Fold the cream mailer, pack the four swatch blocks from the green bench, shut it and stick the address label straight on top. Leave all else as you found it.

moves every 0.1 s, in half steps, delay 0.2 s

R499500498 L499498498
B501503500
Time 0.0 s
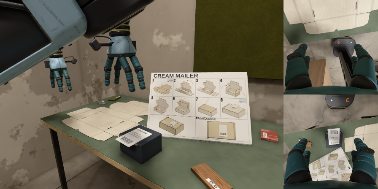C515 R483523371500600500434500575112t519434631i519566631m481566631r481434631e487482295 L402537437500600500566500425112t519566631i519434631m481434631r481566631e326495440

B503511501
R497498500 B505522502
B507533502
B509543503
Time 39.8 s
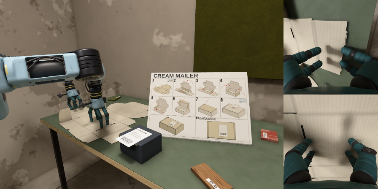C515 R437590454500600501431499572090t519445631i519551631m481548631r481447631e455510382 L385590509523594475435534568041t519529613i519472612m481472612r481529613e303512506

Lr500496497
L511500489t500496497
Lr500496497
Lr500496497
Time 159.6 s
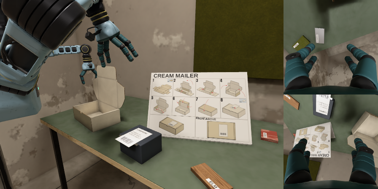C515 R478507407532592522417516553112t519434631i519566631m481566631r481434631e463483324 L408549540501600500412501453078t519547631i519453631m481453631r481547631e335496525

B516502493
hold
hold
hold
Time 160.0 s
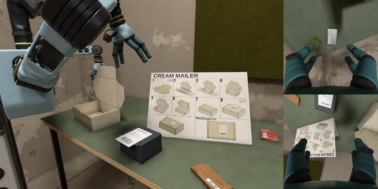C515 R488508411531593520418516554112t519434631i519566631m481566631r481434631e467483327 L421550546499600499410499456078t519547631i519453631m481453631r481547631e344496531

hold
hold
hold
hold
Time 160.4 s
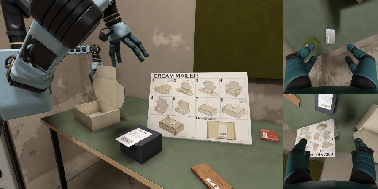C515 R487508410531593520418516555112t519434631i519566631m481566631r481434631e467483327 L419550545500600500410499455078t519547631i519453631m481453631r481547631e344496531

hold
hold
hold
L501540499
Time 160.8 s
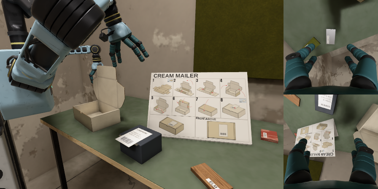C515 R486508410532593521418516554112t519434631i519566631m481566631r481434631e467483327 L419549545500600500410500455078t519547631i519453631m481453631r481547631e344496531

L500580497e502530507
L497612497
L499612499
L499580499501502499500
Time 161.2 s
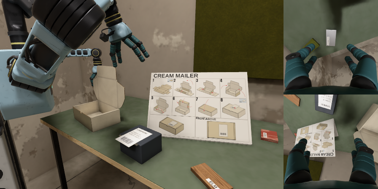C515 R486508410531593521418516554112t519434631i519566631m481566631r481434631e467483327 L419560545499600500410499455078t519547631i519453631m481453631r481547631e344500532

hold
hold
hold
L499500499
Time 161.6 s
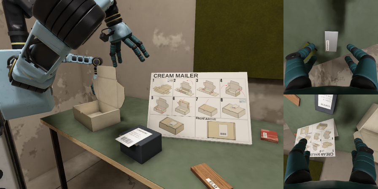C515 R486508410531593520418516554112t519434631i519566631m481566631r481434631e467483327 L419571545500600500410500456078t519547631i519453631m481453631r481547631e345502532

hold
L501518499500502500500
L503550497500506500500
L503574497500508500500e514524505
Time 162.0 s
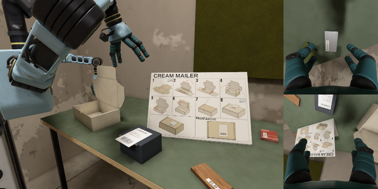C515 R486508410531593520418516554112t519434631i519566631m481566631r481434631e467483327 L419571545500600500410500456078t519547631i519453631m481453631r481547631e345503532

L500578497500508500500
L499570499
L499560499
L499544499
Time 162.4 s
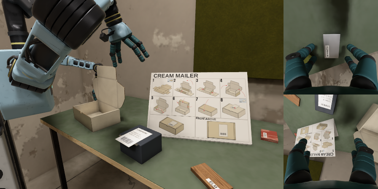C515 R486508410531593520418516554112t519434631i519566631m481566631r481434631e467483327 L420584544499600500408499460078t519547631i519453631m481453631r481547631e348507533

L500524497
L499508499
hold
hold
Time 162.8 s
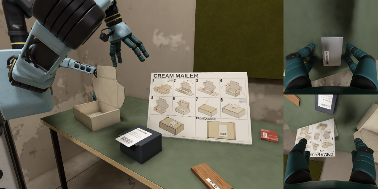C515 R486508410531593520418516554112t519434631i519566631m481566631r481434631e467483327 L420590544500600500408500460078t519547631i519453631m481453631r481547631e349508533

hold
Lt500494501i500505500m500505500r500496500
hold
Lt500494500m500505500r500495500
Li500505500m500505500r500495500
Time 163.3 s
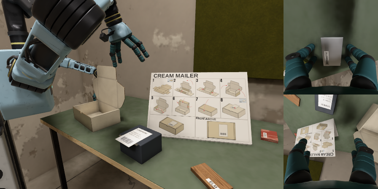C515 R486508410531593521418516554112t519434631i519566631m481566631r481434631e467483327 L420590544500600500408500460075t519545631i519454631m481455631r481546631e349508533

Lt500495500i500505500m500505500r500495500
Lt500495500i500505500m500505500r500495500
Lt500495500i500505500m500505500r500495500
Lt500495500i500505500m500505500r500495500
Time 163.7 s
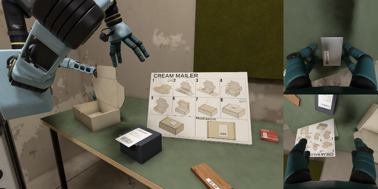C515 R486508410531593521418516554112t519434631i519566631m481566631r481434631e467483327 L420590544500600500408500461064t519539631i519459631m481460631r481541631e349508533

Lt500495500i500505500m500505500r500495500
Lt500495500i500505500m500505500r500495500
Lt500495500i500505500m500505500r500495500
Lt500501500i500505500m500505500r500495500
Li500505500m500505500r500495500
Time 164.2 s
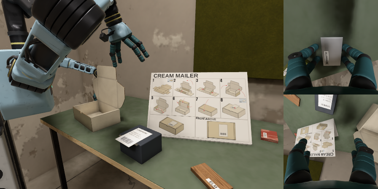C515 R486508410531593521418516554112t519434631i519566631m481566631r481434631e467483327 L420590544500600500408500461054t519533631i519464631m481465631r481536631e349508533

Lt500502500i500499500m500499500r500495500
Lt500496500i500504500m500504500
L499502499t500489498i500514497m500514497r500486497
Lt500484496i500524494m500523494r500477494
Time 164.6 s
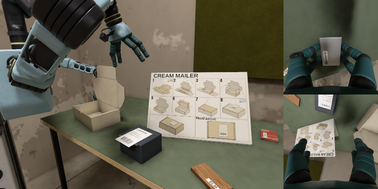C515 R486508410531593521418516554112t519434631i519566631m481566631r481434631e467483327 L420590544500600500408500460052t519534631i519466631m481467631r481533631e349508533

Lt500485496i500525493m500524493r500475493
hold
hold
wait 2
L499456499500504500500
